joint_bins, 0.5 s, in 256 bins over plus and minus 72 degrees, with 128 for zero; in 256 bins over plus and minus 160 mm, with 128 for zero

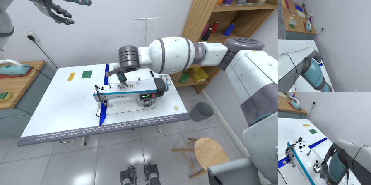R joints 99 37 -90 125 46 -78 74, 597 27 267, -1 0 -100, 95 31 -1, 1, tips 25 42 133, 27 72 136, 9 54 85. L joints 95 49 -49 126 -131 98 -26, 710 157 605, 68 -59 -43, -43 -80 42, 119, tips 21 14 152, 30 -130 154, 6 -130 154. Torso joints 513. Base. Head -10 54. Camera 164 -13 715, 58 -10 -81, -18 -98 0

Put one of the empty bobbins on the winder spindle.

125 127 125 126 122 131 129 0 128 128 128 128 128 128 128 128 128 128 128 128 128 128 128 128 255 128 128 128 128 128 128 128 128 128 128 128 128 128 128 128
